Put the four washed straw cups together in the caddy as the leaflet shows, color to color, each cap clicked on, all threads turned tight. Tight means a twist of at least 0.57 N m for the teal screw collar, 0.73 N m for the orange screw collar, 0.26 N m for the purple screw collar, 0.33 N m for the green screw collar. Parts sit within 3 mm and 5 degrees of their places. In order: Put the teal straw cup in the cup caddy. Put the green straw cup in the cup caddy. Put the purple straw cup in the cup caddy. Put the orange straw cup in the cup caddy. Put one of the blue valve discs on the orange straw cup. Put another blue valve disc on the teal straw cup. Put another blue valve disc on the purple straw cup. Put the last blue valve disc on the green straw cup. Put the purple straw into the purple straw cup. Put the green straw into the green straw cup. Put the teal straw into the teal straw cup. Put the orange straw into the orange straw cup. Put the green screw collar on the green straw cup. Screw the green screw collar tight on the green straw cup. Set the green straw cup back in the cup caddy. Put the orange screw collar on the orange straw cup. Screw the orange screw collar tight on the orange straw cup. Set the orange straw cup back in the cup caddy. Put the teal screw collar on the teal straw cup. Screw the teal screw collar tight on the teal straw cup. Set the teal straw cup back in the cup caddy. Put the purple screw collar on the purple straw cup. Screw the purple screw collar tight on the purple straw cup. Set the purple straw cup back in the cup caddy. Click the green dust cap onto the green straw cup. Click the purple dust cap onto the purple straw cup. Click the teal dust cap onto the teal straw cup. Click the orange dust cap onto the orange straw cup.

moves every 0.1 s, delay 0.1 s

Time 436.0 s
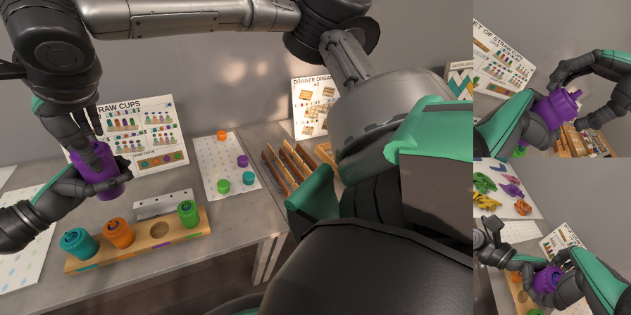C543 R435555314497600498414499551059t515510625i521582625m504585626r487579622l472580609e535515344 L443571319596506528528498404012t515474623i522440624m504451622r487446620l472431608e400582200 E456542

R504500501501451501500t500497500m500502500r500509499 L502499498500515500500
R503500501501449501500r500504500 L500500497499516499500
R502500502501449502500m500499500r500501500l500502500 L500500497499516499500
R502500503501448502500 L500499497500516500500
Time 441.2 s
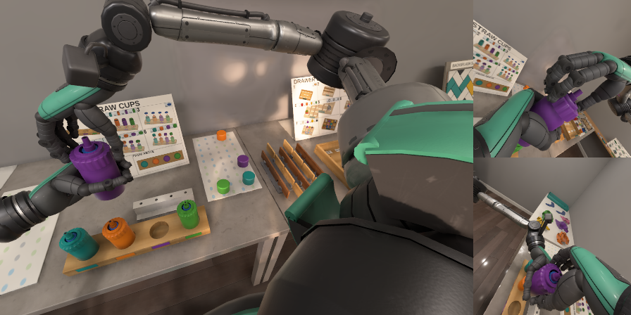C543 R437556316492600496401491487062t515506625i521583625m504584625r488585622l473586609e544523345 L444570318599506513513498401012t515473623i521440624m504452622r488446620l472431609e400582204 E456542

Ri500495500m500495500r500495500l500495500
Rt500502500i501500500m500495500r500495500l500495500
Rt500503500m500500499r500495500l500496500
Ri500502500m500501500r500495500l500495500
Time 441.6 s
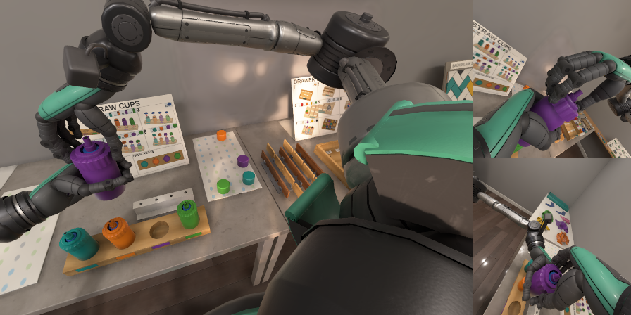C543 R437556316492600496401492487057t515509625i521581626m504580626r488579622l473580609e545523345 L444571318599506513513498401012t515473623i521440624m504452622r488446620l472431609e401582204 E456542

Rt500503500r500495500l500495500
Rt500503500r500495500l500495500
Rt500504500r500495500l500495500
Rt500505500r500495500l500495500
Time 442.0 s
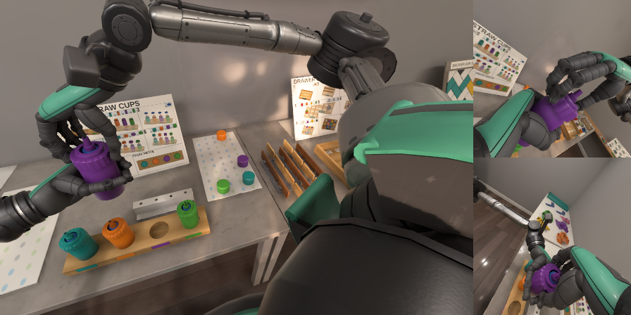C543 R437556316492600496401492487056t515512625i521583626m504582626r488573622l473575609e544523345 L444570318599506513513498401012t515473623i521440624m504452622r488446620l472431609e401582204 E456542

Rt500506499i500497500m500498499r500505500l500505500
Rt501520497i500490499m500493499
Rt502532492i500483498m500490498r500504499 Lt503474492r500503499l502502500
Rt502535490i500481497m500488497r500501500
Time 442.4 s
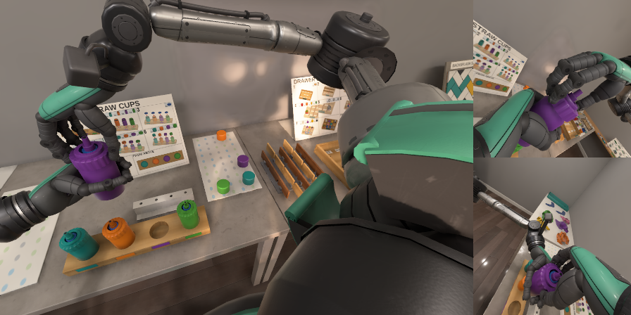C543 R437556316492600496401492487052t515515625i521582625m504582625r487575622l473576609e545523345 L444570318599506513513498401012t515473623i521440624m504452622r488446620l472431609e401582204 E456542

R500499500500502500500t502536490i499479496m500486497r500495499
R500499500500508500500t502535490i499478496m501485497l500498500
R499500499499514500500r500495499e501493499
R499500499499517500500t504535490 Lt500476493i499511497l502501500
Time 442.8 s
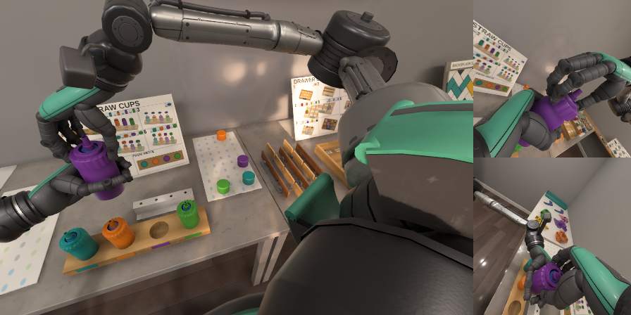C543 R437556316492600497401492492050t514516624i521581625m504581625r487573621l473578609e545523345 L444570318599506513513498401011t517472622i521439624m504452622r488446620l473432609e401582204 E456542

R500499500499517499500
R500499500499511499500t508536490i498480497
L500499500500499500500
Rt510536490m499485497 L500500500
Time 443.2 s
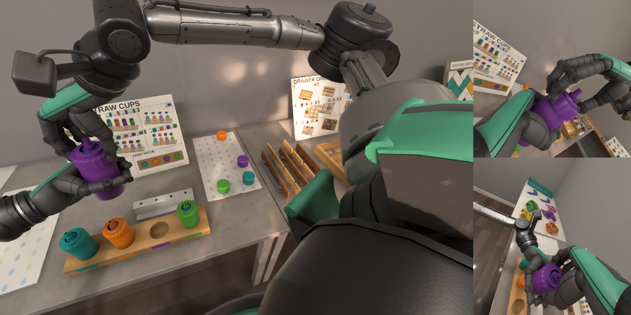C543 R437556316492600496401492514050t511516624i522580625m505582625r487573621l473576609e544520345 L444571318599506512512498401011t516472622i521439624m504452622r488446620l473431609e401582204 E456542

hold
Rt511536489
Li500512497l501501500
Rt511535490i498482497 Lt500478494i500511497m500501499r500502500
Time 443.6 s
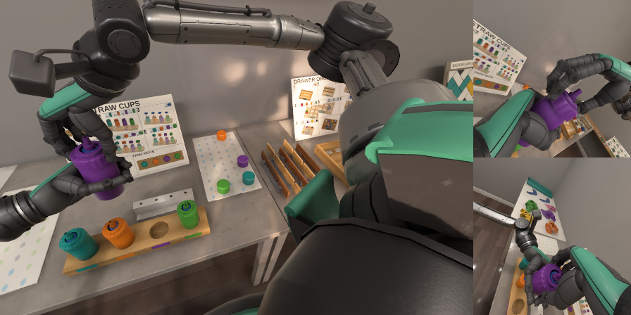C543 R437556316492600496401492513050t512516624i522580626m504581626r487573621l473576609e544520345 L444571317599506512512498401011t516472622i521439624m504452622r488446620l473431609e401582204 E456542

R500500500500498500500t511531492i498483497m500487497 Lt500480496i500509499m500501500l501500500
R500500500501495501500t510529493i498484497r500498500 Lt499486497i499506499m500501500r500501500l501500500
R500499501501494501500t510527494i498485498m499488498r500499500 Lt500495499i500502499m500501500
R501499500500494500500t508526494i498486498m499489498r500501501 Lt501499499i500501499m500500499r500500499l501500500
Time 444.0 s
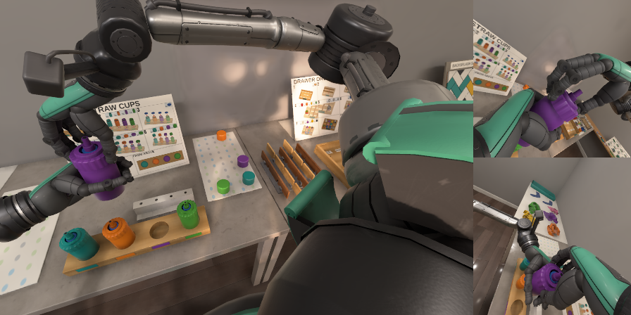C543 R437556316491600497401491506050t516515625i521580625m504581625r487572621l473576609e545521345 L444571317599506512512498401014t515474623i521438625m504451622r488445621l472430609e401582204 E456542

Rr500502501 Lt501500500i500500499m500499500r500499499l500499500
Rt503524495i499486498m501491498r500501500 Lt501500500i500498500m500498500r500498500l500498500
Rt501523495i500486498 Lt500501500i500498500m500497500r500497500l500497500
Lt500504500i500494501m500492501r500492501l500494500
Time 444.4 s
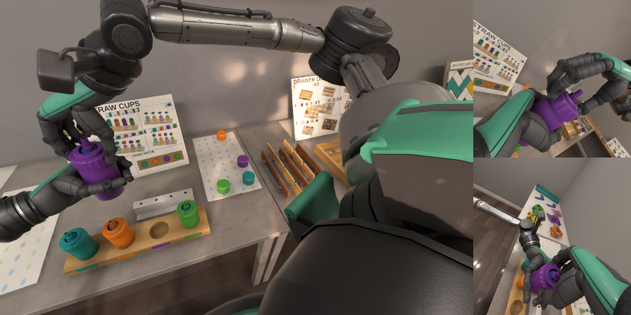C543 R437556316491600496400492503050t520516625i520581625m503580625r487573622l473576609e545522345 L444571317599506513513498401018t516477623i522436624m504450622r488444620l472429609e401582204 E456542

Rt499523495r500499500 Lt499512501i500486501m500484502r500486501l500492500
R500500500t498522495 Lt499519501i499482501m500473503r500481501l500485500
Lt499519501i499484500r500479501l500485500
Rt498522495 Lt500509501m500484501r500484500l500491500
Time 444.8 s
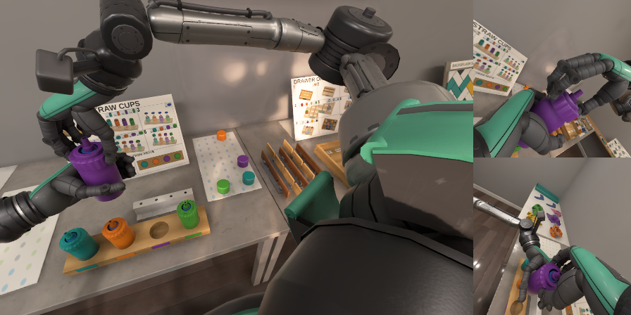C543 R437557316492600496400492503050t519515624i520581625m503580625r487572621l473576609e545522345 L444571318599506513513498401057t515494624i521418625m504425625r488423622l472412609e401582204 E456542

Lt500500501i500496500m500490500r500490500l501499500
Lt500495500
Rt499523496i500487498r500501500 Lm500496500l500499500
Ll499498499
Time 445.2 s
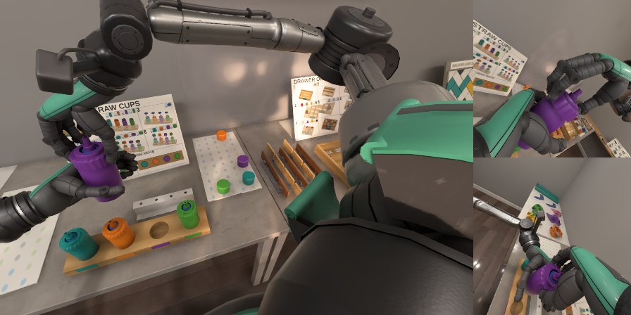C543 R437557316492600496400492503051t518515624i520581625m504580625r487572621l473576609e545522345 L444571318599506513513498401064t515494624i521414625m504415625r488414622l473414610e401582204 E456542

Lt500499500
Ll499497499
Ll500498499
Ll500497499
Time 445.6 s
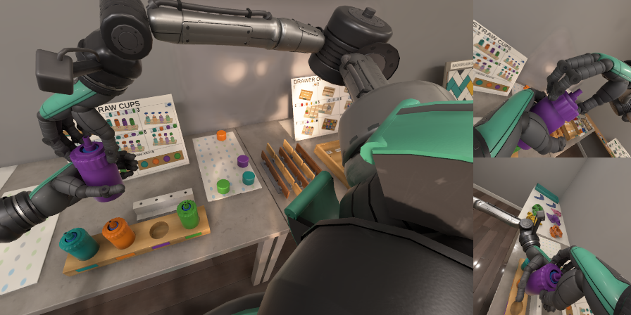C543 R437557316492600496400492503051t516515624i521580625m504580625r487573621l473576609e545522345 L444571318599506513513498401063t515492624i521414625m504414625r488414622l473413610e401582204 E456542

Ll499496499
L497499499t500505500i500495500m500495500r500495500l499494498
L490499498t500510500i500491500m500490500r500491500l499490496
Rt499523496i500488499r501499500 L480499497t500509500
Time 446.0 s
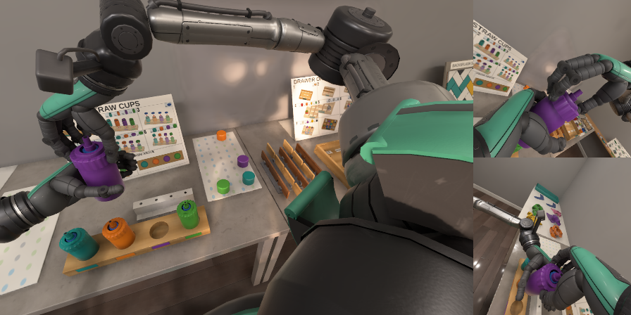C543 R437557316492600496400492503051t516515624i521580625m504580625r487573621l473576609e545522345 L443570317599506513513498401068t515495624i521412625m504412625r488411622l472410609e401582203 E456542

L470498496i500495500m500495500r500495500e494494497
R503499500 L464497495e493492498
R510499501 L463498495
R517504503 L468498496
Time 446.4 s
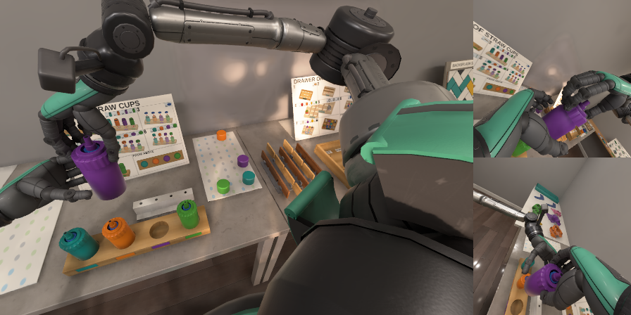C543 R439556316492600496400492503051t515515624i521580625m504580625r488573622l473576609e547522345 L427570315599506513514498401082t515502624i521405625m504405625r488404622l473407608e398579202 E456542

R521512505500501499500 L477498497
R518524506501502498500e518508498 L487498498
R509538507501503498500e509508499 L495499499
R500548507501504498500
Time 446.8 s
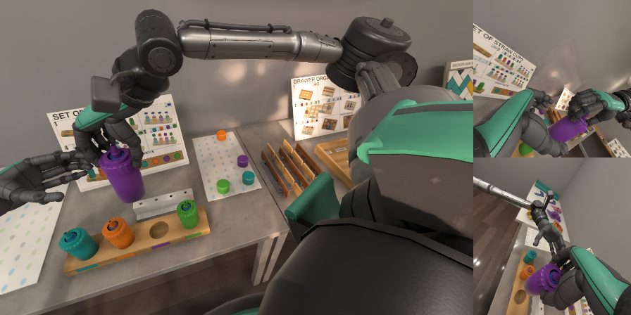C543 R445567319493600497400493506051t514514624i521580625m504580625r488573622l473576609e553526344 L420569314599506513513498401082t515502624i521405625m504405625r488404622l473407608e397578203 E456542

R495551507501505497500t502523495m501491498
R494551507502505497500
R493550507502505498500
R493550507501504498500e483513503
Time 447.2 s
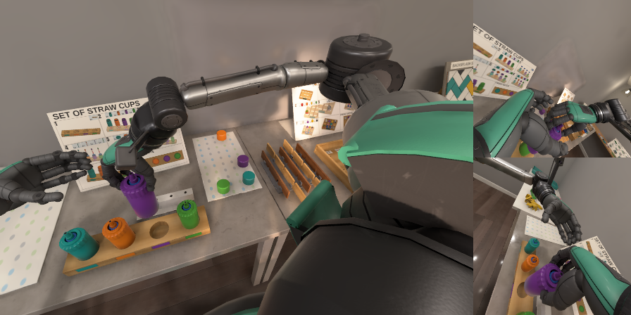C543 R443589322497600500401497513051t515515624i522580625m504580625r488573622l473576609e549533346 L420569314599506513513498401082t515502624i521405625m504405625r488404622l473407608e398578203 E456542

R493549507501504498500
R493546506502504498500
R493540504501504498500
R494531504501503499500
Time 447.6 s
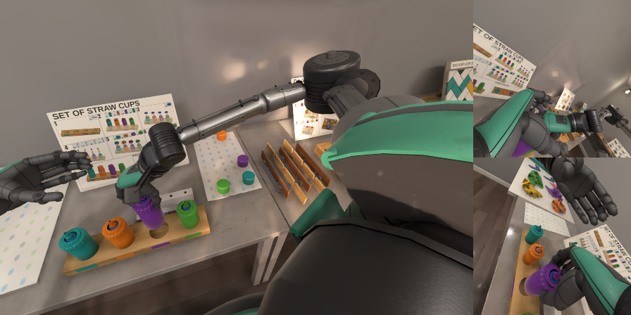C543 R440609325501600501402501519051t515515624i522580625m504581625r488573622l473576609e542539346 L420569314599506513513498401082t515502624i521405625m504405625r488404622l473407608e397578203 E456542

R496522503501502499500
R498513502
R499505500
hold
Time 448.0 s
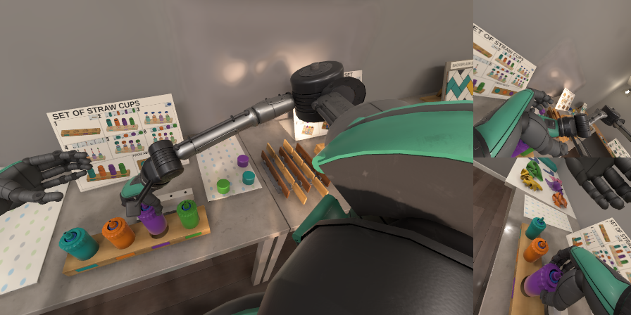C543 R439616326502600502402502521051t515515624i522580625m504581625r488573622l473576609e539542346 L420569314599506513513498401082t515502624i521405625m504405625r488404622l473407608e397578203 E456542

hold
R500499500500501500500t502523496i499488498r499499500
hold
hold
hold
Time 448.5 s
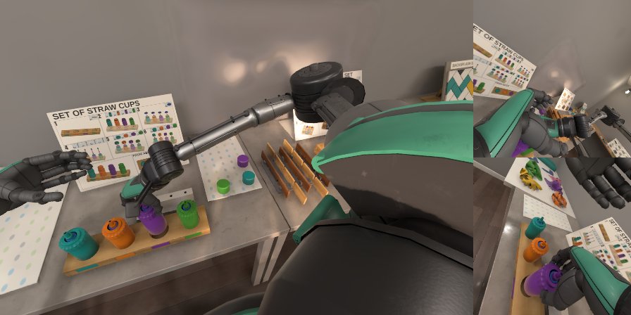C543 R439616326502600502402502522051t516515624i521580625m504580625r487572622l473576609e539542346 L420569314599506513513498401082t515502624i521405625m504405625r488404622l473407608e397578203 E456542

R502504499500500501500r501501500
R503510498499500502500
R502512499
R500510500
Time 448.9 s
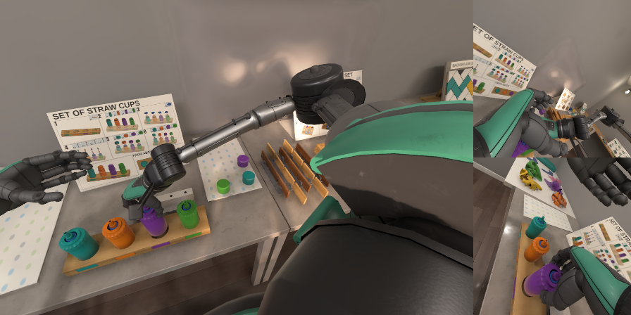C543 R439619325500600501402500522051t516515624i521580625m504580625r488573622l473576609e540544346 L420569314599506513513498401082t515502624i521405625m504405625r488404622l473407608e397578203 E456542

R500508500r500499500e498501500
R500507500e498500500
hold
hold
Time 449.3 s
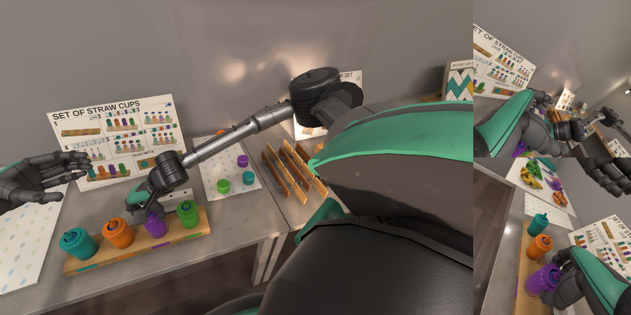C543 R439623326500600501402500522051t516515624i521580625m504580625r488573622l473576609e539545346 L420569314599506513513498401082t515502624i521405625m504405625r488404622l473407608e398578203 E456542

hold
hold
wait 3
R500505500
R500510500
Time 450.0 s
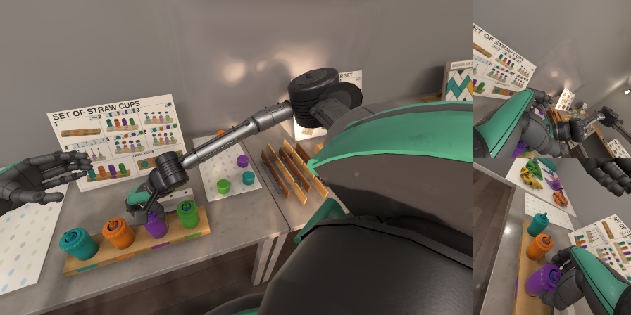C543 R439623326500600501402500522051t516515624i521580625m504580625r488573622l473576609e539545346 L420569314599506513513498401082t515502624i521405625m504405625r488404622l473407608e398578203 E456542

R500511500
R500508500
R501505499
hold
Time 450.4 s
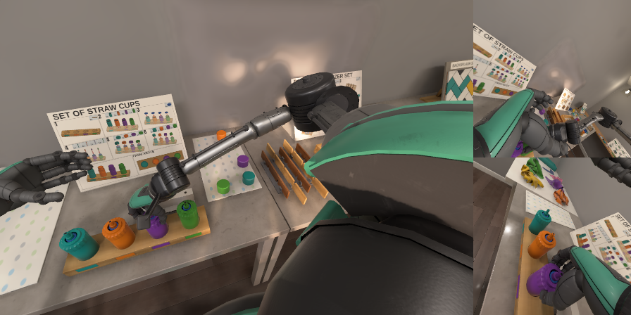C543 R439627326500600501402500522051t516515624i521580625m504580625r488572622l473576609e538548346 L420569314599506513513498401082t515502624i521405625m504405625r488404622l473407608e397578203 E456542

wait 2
Rt501512499i499494500m500495500
R500502500500500500500t500501500i500500501m500499500
Rt500499500i500501500m500501500r500501500l500501500
R501502500t500499500i500502500m500502500r500502500l500502500
Rt500499500m500502500r500503500l500503500
